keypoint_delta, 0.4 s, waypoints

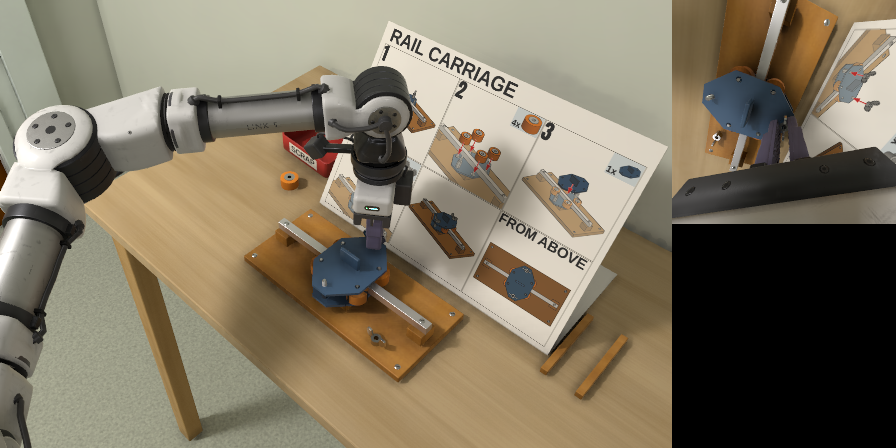R 54 673 640, 1 100 0, 16 -1 99, 12. Base. Camera 748, 0 71 70, 100 0 0

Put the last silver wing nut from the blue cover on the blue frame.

R504489497500501512497501488 B500500500
